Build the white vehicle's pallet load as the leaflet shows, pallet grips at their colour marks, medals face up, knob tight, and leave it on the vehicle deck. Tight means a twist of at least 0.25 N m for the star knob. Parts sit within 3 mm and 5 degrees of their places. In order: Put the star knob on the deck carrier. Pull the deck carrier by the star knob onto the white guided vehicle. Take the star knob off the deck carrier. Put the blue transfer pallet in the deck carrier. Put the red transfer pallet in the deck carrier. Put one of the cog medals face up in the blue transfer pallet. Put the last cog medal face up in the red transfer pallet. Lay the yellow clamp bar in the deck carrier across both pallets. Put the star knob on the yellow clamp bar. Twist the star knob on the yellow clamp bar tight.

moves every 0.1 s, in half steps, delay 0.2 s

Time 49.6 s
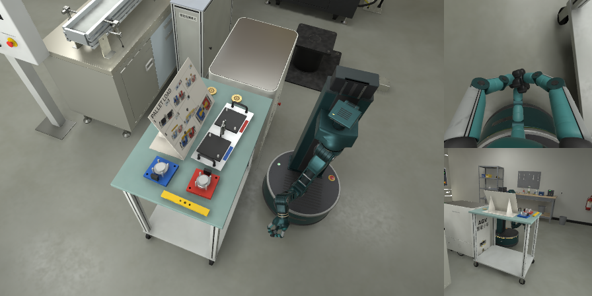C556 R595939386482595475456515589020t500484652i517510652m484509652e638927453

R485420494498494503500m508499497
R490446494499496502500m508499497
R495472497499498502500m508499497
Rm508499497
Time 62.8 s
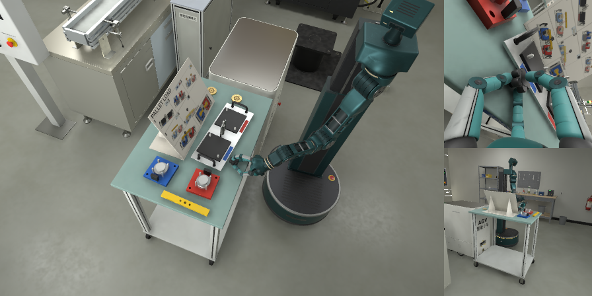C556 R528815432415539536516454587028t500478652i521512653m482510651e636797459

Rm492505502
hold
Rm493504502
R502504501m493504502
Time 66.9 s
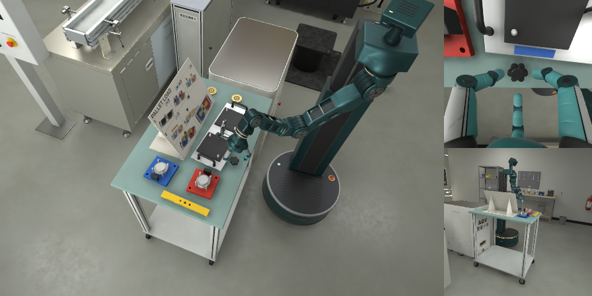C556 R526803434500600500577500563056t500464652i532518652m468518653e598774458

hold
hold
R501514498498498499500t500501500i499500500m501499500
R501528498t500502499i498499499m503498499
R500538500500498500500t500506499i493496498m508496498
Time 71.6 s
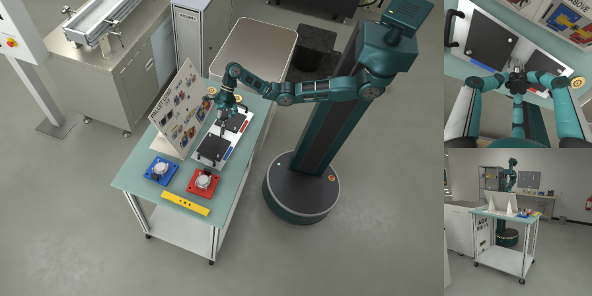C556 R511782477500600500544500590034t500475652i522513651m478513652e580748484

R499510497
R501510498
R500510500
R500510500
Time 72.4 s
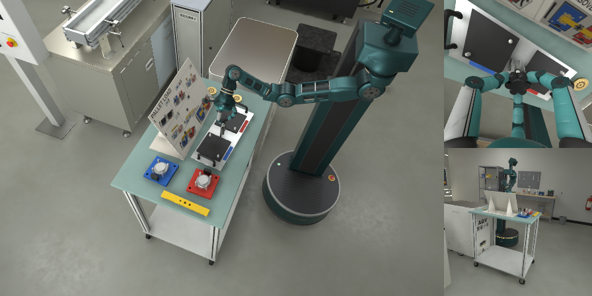C556 R511785477499600500545500589034t500475652i522513651m478513652e580749483

hold
Rm512491495
Ri489493495m512491494
Ri489493495m512491494
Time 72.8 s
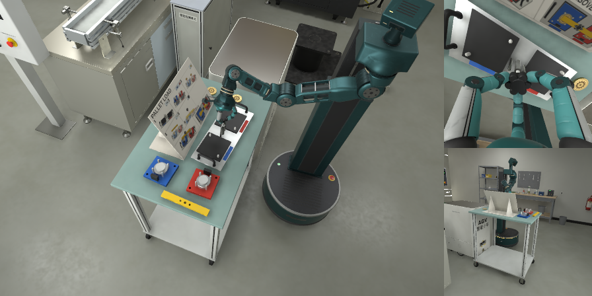C556 R511785477500600500545500589034t500475652i522513652m478513652e580749483

Ri489493495m512491494
R501494498i489493495m512491495
R501484498i489493495m512491495
R500482500i489493495m512491495
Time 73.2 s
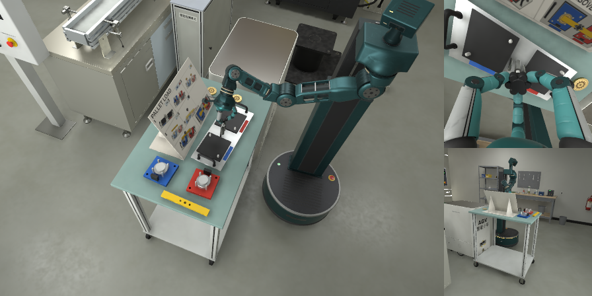C556 R511785477500600500545500589034t500475652i522513652m478513652e580749483

R502488501i489493495m512491494
R502496501i489492495m512491494
Ri489492495m512491494
Ri489492495m512491494
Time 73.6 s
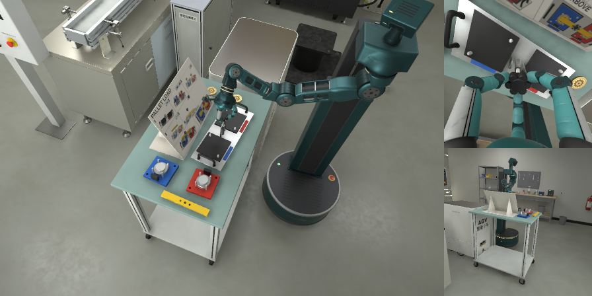C556 R511782477500600500545500589034t500475652i522513652m478513652e580748483

Ri489492495m512491494
Ri489492495m512491494
Ri489492495m512491494
Ri489492495m512491494
R501502498i489492495m512491494
R503506499501498498500i489492495m512491494
R503510499i489492495m512491494
R503510499i489492495m512491494
R500512500i489492495m512491494
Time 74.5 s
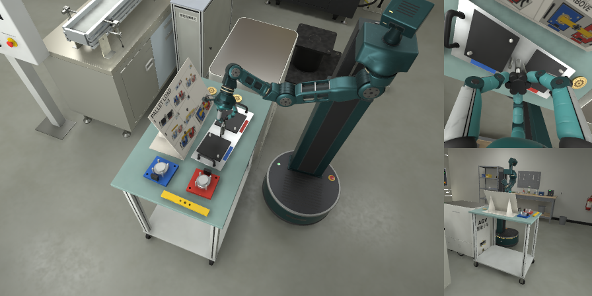C556 R511783476500600500545500590034t500475652i522513652m478513652e580748483

R500512500i489492495m512491494
R502512501i489492495m512491494
R502512501i489492495m512491494
R500510500i489492495m512491494
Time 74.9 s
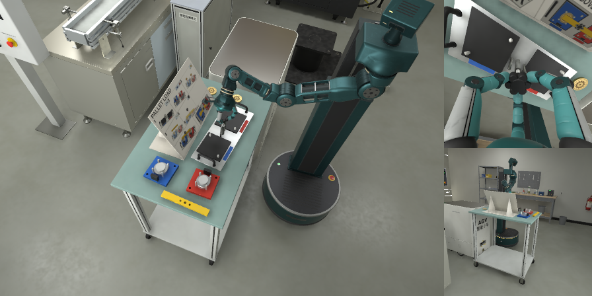C556 R511785476501600500544500590034t500475652i522513652m478513652e580749483

Ri489492495m512491494
Ri489492495m512491494
Ri489492495m512491494
Ri489492495m512491494
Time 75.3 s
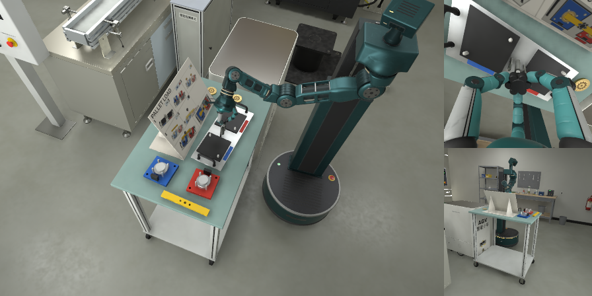C556 R511787476500600500544500590034t500475652i522513652m478513652e581750483

R500502500500524500500i489492495m512491494
R500502500500568500500i489492495m512491494
R500502500500604500500i489492495m512491494
R500502500500616500500i489492495m512491494
R500498500500594500500i489492495m512491494
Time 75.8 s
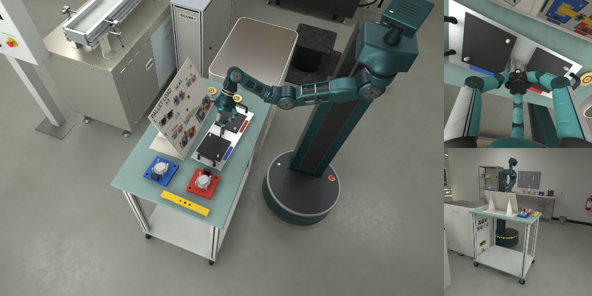C556 R511787476500600500561500579034t500475652i522513652m478513652e582754482

R498492499502550501500i489492495m512491494
R498490499i489492495m512491494
Ri489492495m512491494
Ri489492495m512491494
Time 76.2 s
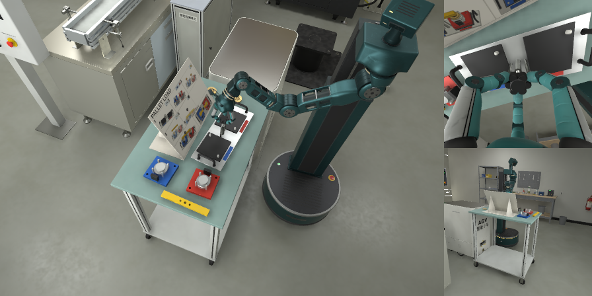C556 R511787476501600500596499529034t500475652i522513652m478513652e586761477

Ri489492495m512490494
Ri489492495m512490494
R500494500t500506498i494496498m506495498
R500498500t500499500i499500500m501500500
R500500500i501500500m499500500
R500502500t500499500i501501500m499501500
Rt500498499i502501499m498501499
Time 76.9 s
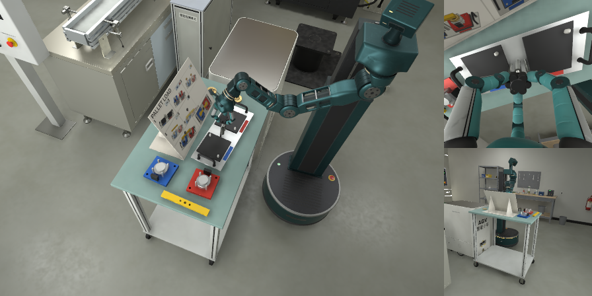C556 R511787476500600500596500529035t500475652i523513652m477513652e586761477

Rt500497500i502501500
Rt500491500i508505500m492505500
hold
Ri506503500m495503500
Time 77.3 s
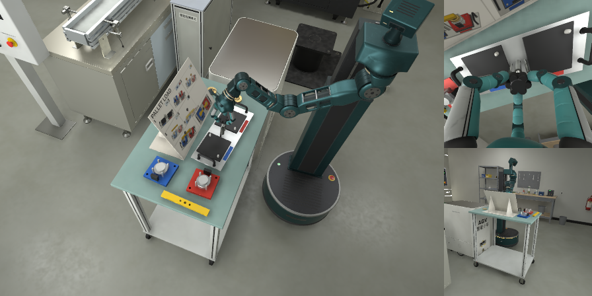C556 R511787476500600500596500529040t500472652i525514652m475514652e586761477

Rm498501500
R500500500499492502500t500499500
R500502500499478502500
R500504500500464500500
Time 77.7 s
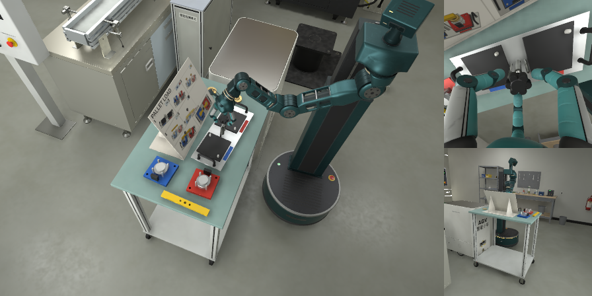C556 R511787476500600500596500529055t500464652i531518652m469518652e586761477

R500504500500458500500
R500504500500456500500
R502504501500454500500
R500502500500454500500
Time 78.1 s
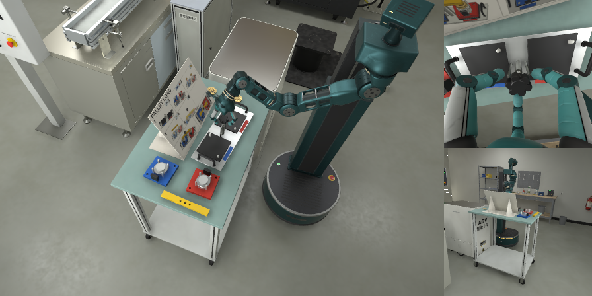C556 R511788476500600500587500549056t500464652i532518652m469518652e585760479

R500504500500454500500
R500504500498454499500
R502504501498454499500
R502502501500454500500
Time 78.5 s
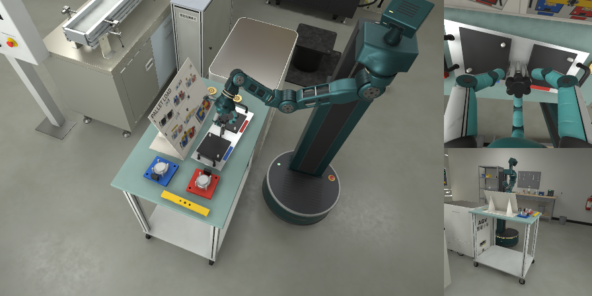C556 R511789476499600500567500574056t500464652i532518652m469518652e584756481

R500502500500456500500
R500504500500458500500
R500504500500464500500
R501502498500474500500t500505500i496498500m504498500
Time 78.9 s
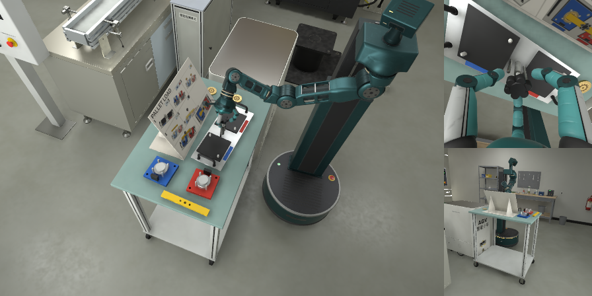C556 R511789476500600500540500592056t500464652i532518652m469518652e581751483

Rt500511500i491495500m509495500
Rt500512500i490494500m510494500
Rt500512500i490494500m510494500
Rt500511500i490494500m510494500
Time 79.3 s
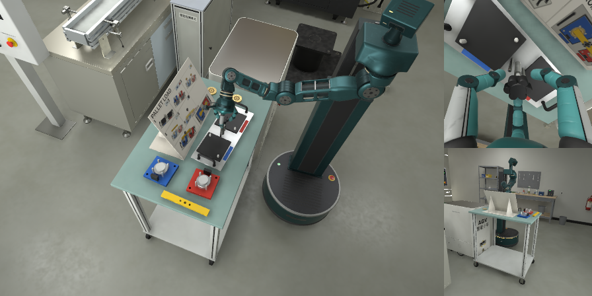C556 R511790476500600500522500597052t500466652i530517652m470517652e579746484

Rt500505500i494497500m506497500
Rt500499500i496498500m499500500
Rt500509495i490494494m510494494
Rt500519491i480488488m521488488
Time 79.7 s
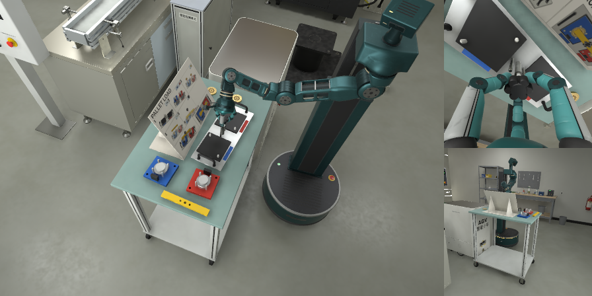C556 R511790476500600500522500597027t500479653i519511653m481511653e579746484

Rt500526486i473484480m529483480
R499496502500520500500i474485482m526485482
R499494502499558502500i476486483
R499492502499588502500i477486484m524486484
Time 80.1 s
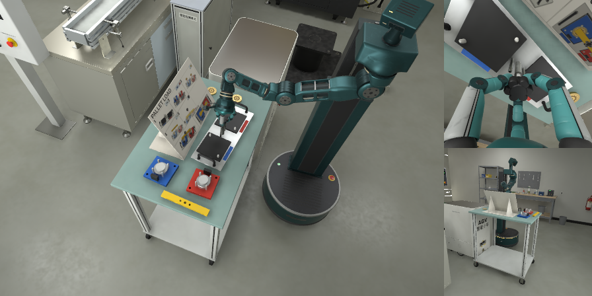C556 R511791476500600500522500597018t500482651i515508650m485509650e579747484

R499492502499598502500
R500492500500600500500
R500492500501600503500
R500492500501578503500
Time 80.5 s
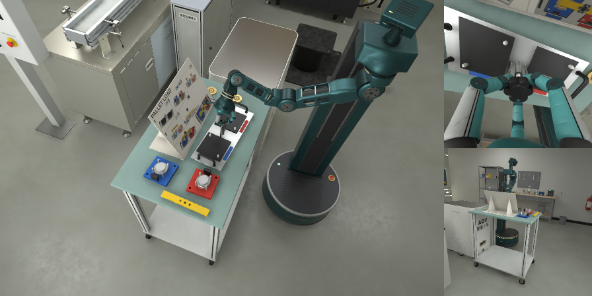C556 R511791476500600500567500574017t500483651i514508650m486508650e584757481

R500492500501540503500
hold
hold
R500478500500500500500
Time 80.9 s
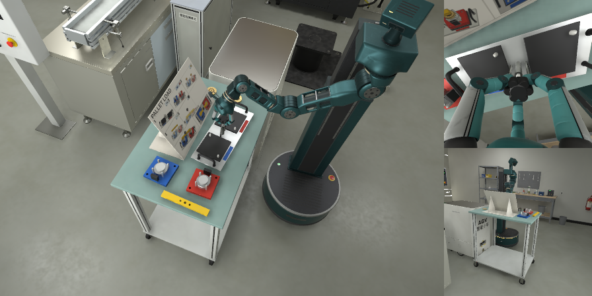C556 R511791476500600500595500530017t500483651i514508650m486508650e587763477

R500462500i477486484m523485484
R502448501i476486483m525486483
R504438500500498504500
R516424500501494503500
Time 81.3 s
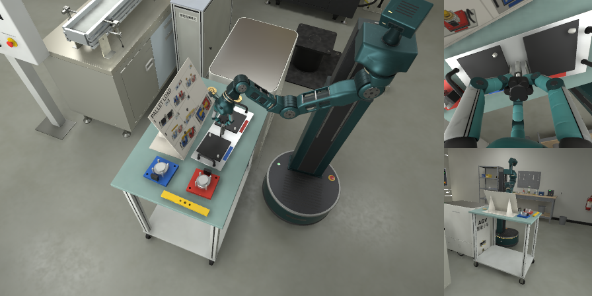C556 R511790476501600500596499529017t500483651i514508650m485508650e587762477

R526430499499488502500
R529438499499484502500
R532454501500482500500
R528460500500484500500
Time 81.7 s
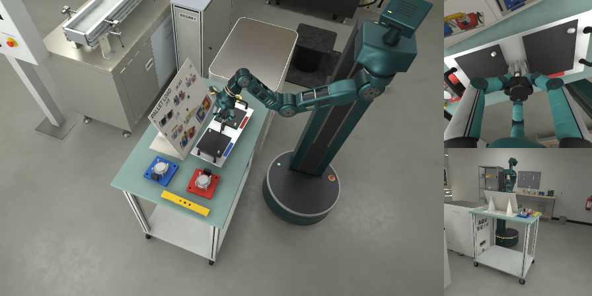C556 R512780476499600500594501533017t500483651i514508650m486508651e585759478

R522464502500488500500
R515472502500492500500
R509476501
hold
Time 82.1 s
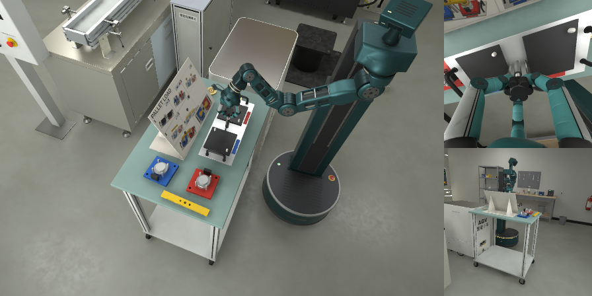C556 R517776476500600500591500542017t500483651i514508650m486508651e585759479

hold
hold
hold
R509478501
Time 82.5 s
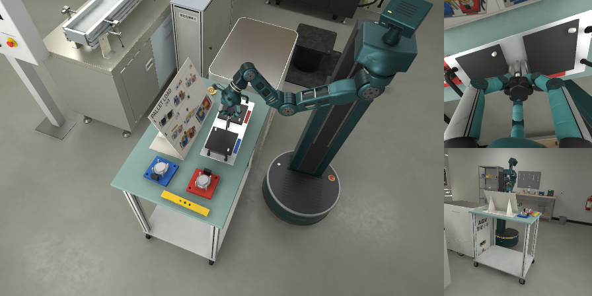C556 R518775476500600500590500545017t500483651i514508650m486508651e585759479

R509476501
hold
hold
hold
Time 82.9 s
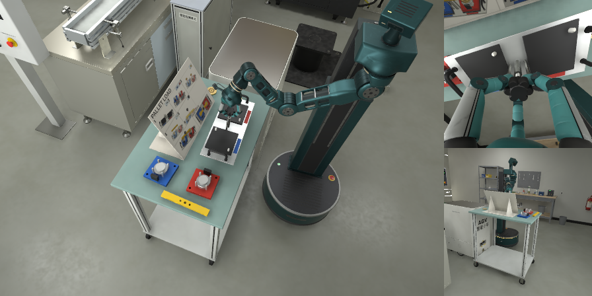C556 R518775476500600500590500544017t500483651i514508650m486508651e585759479

hold
hold
B499500500
B495500499
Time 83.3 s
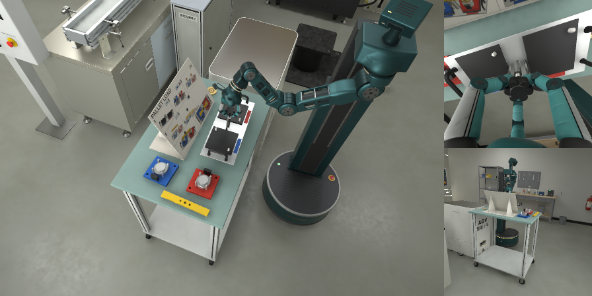C556 R518775476500600500590500544017t500483651i514508650m486508651e585759479

R506480501 B488500498
B480500496
B472500495
B465500494
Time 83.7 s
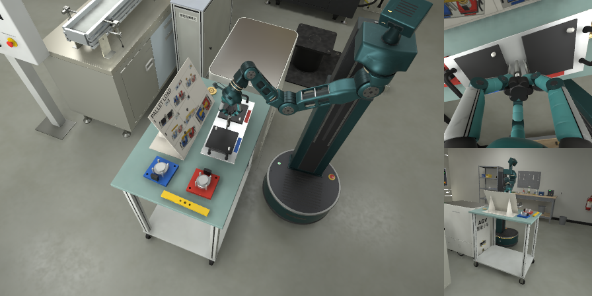C556 R519775479500600500590500544017t500483651i514508650m486508651e585759481

B458500493
R507482504 B452500491
B447501490
B441501489
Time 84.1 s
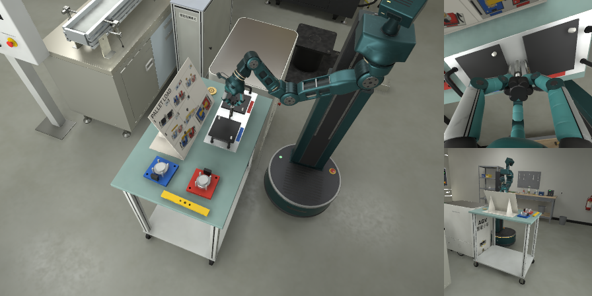C556 R523775496500600500591500542017t500483651i514508650m486508651e589759495

B436501490
B432500490
B429501488
B426501486
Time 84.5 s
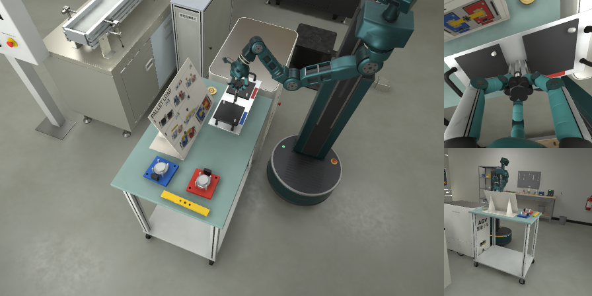C556 R530775524500600500592500540017t500483651i514508650m486508651e596759520

B424501486
B423501488
B423501487
B423501487
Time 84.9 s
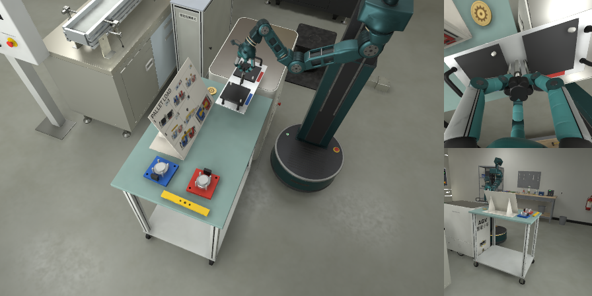C556 R540775558500600500593500536017t500483651i514508650m486508651e605759551

B424501487
B426501487
R505480499 B430501488
B433501488
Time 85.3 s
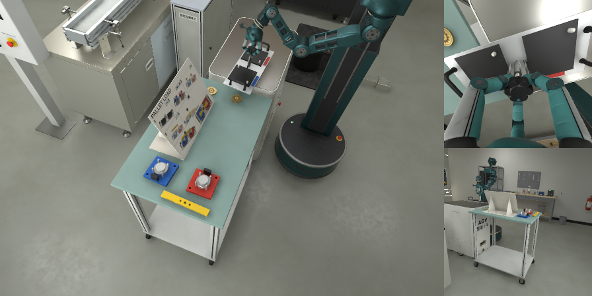C556 R551775593500600500595500533017t500483651i514508650m486508651e617759583

B437501489
B441501490
B447500492
B453500493
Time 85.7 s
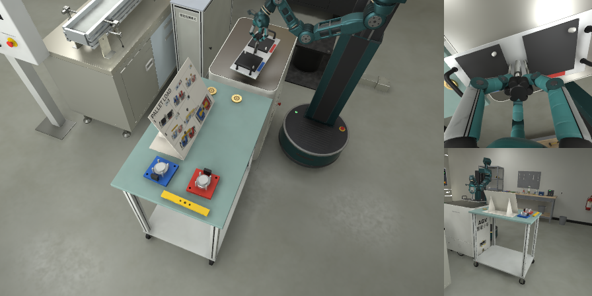C556 R563775623500600500596500529017t500483651i514508650m486508651e628759612

B460500493
B466500493
R505480496499500502500 B474500495
B481500496
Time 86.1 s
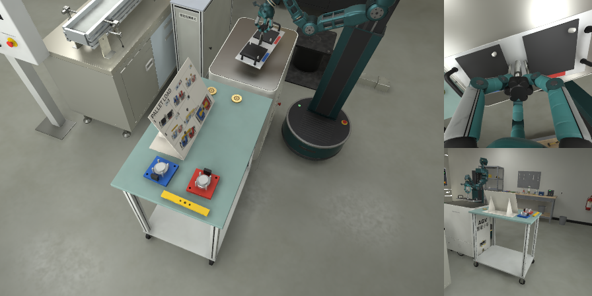C556 R571775643500600500596500527017t500483651i514508650m486508651e636759631

B488500497
hold
R502482497
hold
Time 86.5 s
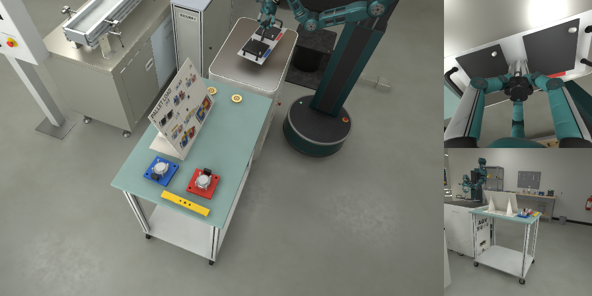C556 R574775651500600500596500526017t500483651i514508650m486508651e640759640

hold
hold
hold
R506486485500498500500
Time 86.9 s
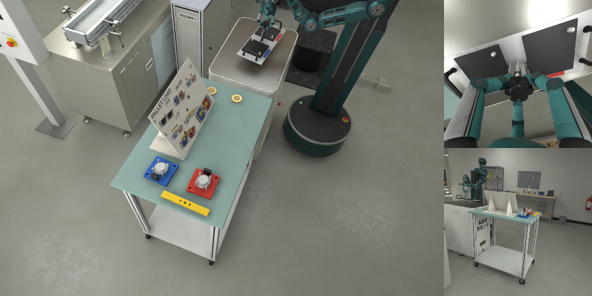C556 R574775650500600500596500527017t500483651i514508650m486508651e640759640

R505492464500494500500
R503500441499490497500
R502502429498488496500
R504502430498486496500
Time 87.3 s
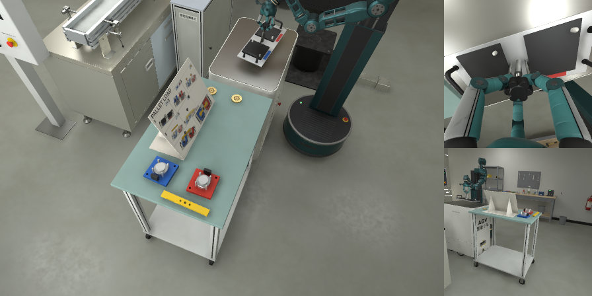C556 R574776646500600500596500529017t500483651i514508650m486508651e640760639

R504502439498488499500
R504502454498492499500
R505504468498494499500
R505502484
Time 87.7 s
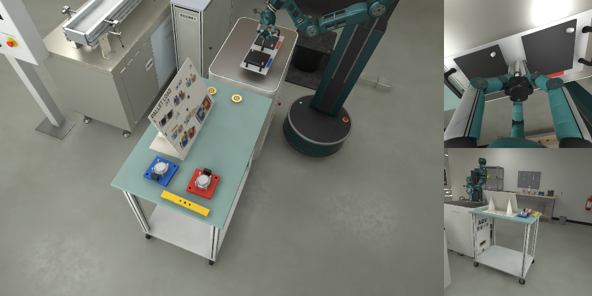C556 R573781632503600499593498537016t500483651i514508650m486508651e640762632

R506498494
hold
hold
hold
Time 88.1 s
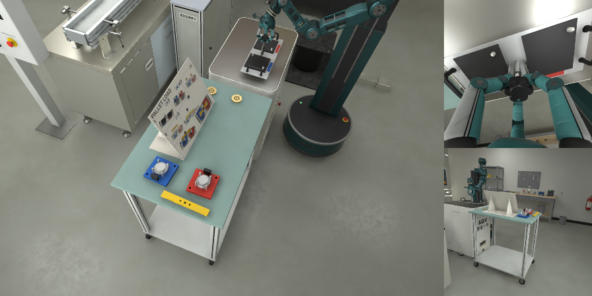C556 R573784629504600499592497539016t500483651i514508650m486508651e641764629

R504482500
hold
hold
hold
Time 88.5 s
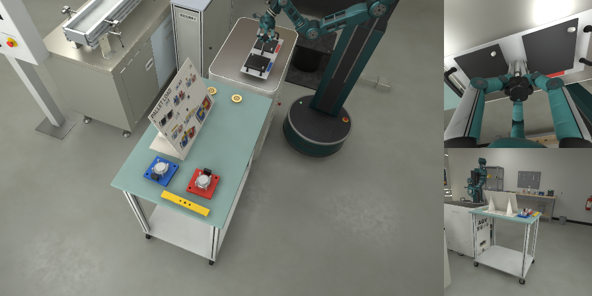C556 R573784630504600499592497539016t500483651i514508650m486508651e641765629

hold
hold
hold
R506480501
hold
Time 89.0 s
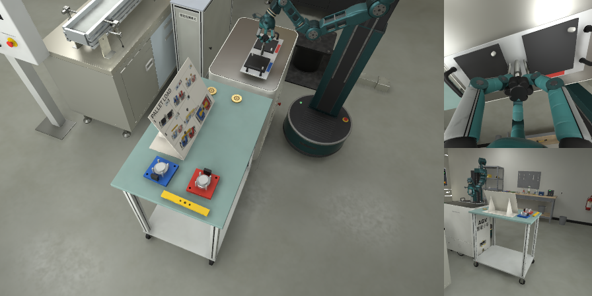C556 R573785630504600499592497539016t500483651i514508650m486508651e641765629

hold
R504480500500500500500
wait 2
R504482498500500500500
R504484498501500498500
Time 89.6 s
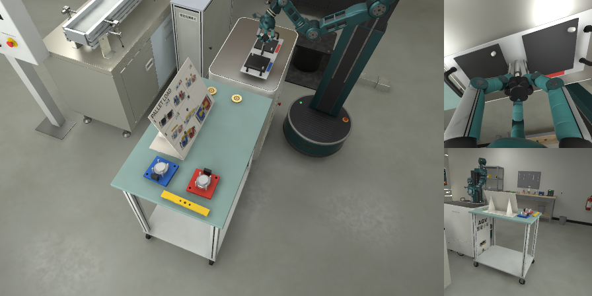C556 R573784630504600499592497539016t500483651i514508650m486508651e641764629

R504486498
R503488499501498498500
R503490499
R504490500
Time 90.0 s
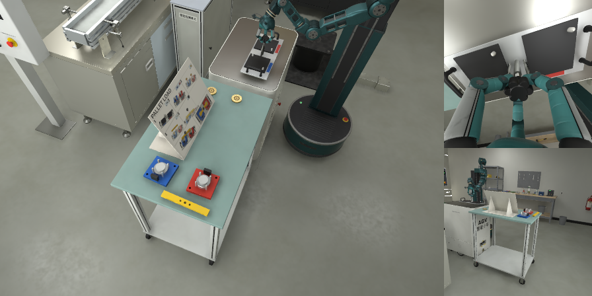C556 R573785629505600500592496539016t500483651i514508650m486508651e641764629

R504492500
R504492500
R504492500
R506492501
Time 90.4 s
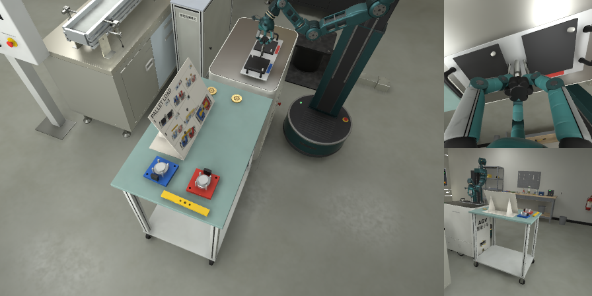C556 R573787629505600500592495540016t500483651i514508650m486508651e641765629

R506494501
R504494500
R504492500
R504496500
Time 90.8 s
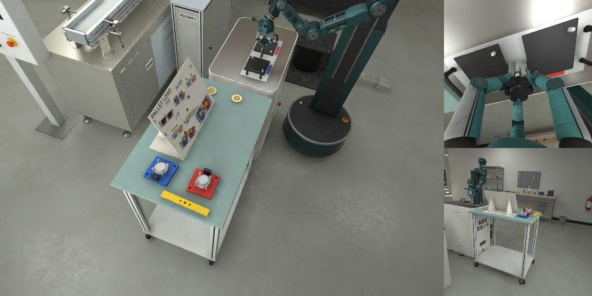C556 R573789629505600500592495540016t500483651i514508650m486508651e642766629

R504500500
R504504500
hold
hold
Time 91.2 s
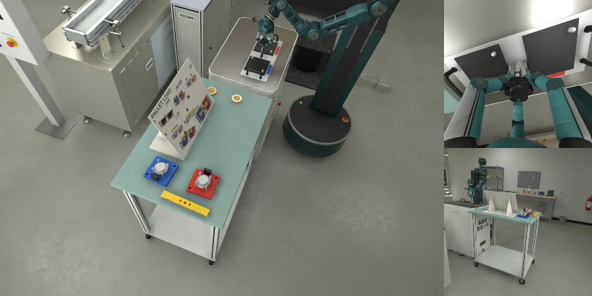C556 R573790629505600500592496540016t500483651i514508650m486508650e642766628

R503486499
hold
hold
hold
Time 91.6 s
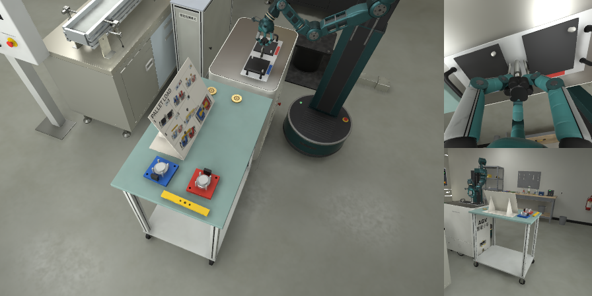C556 R573790629505600500592495540016t500483651i514508650m486508650e642766629

hold
hold
R504486500500468500500
R505486499500434500500
